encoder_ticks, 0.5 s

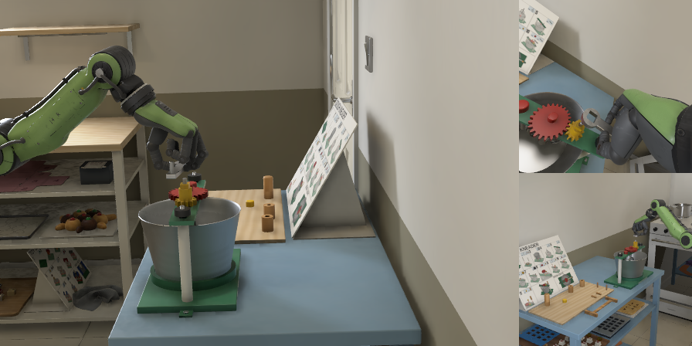R joints 58 -12 69 -91 -10, 705 -28 246, 1 0 -100, 95 31 1, 6, tips 17 32 107, 18 61 108, 6 44 63, -10 42 56. Torso joints 697. Base. Camera 1405 -1168 571, -42 88 -24, 91 42 -3
2711,1916,2834,1012,1930,6,17,32,107,18,61,108,6,44,63,-10,42,56,697,0,0,2048

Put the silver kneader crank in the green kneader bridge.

2691,1909,2836,1029,1923,0,18,38,103,19,54,105,6,44,63,-10,42,56,697,0,0,2048
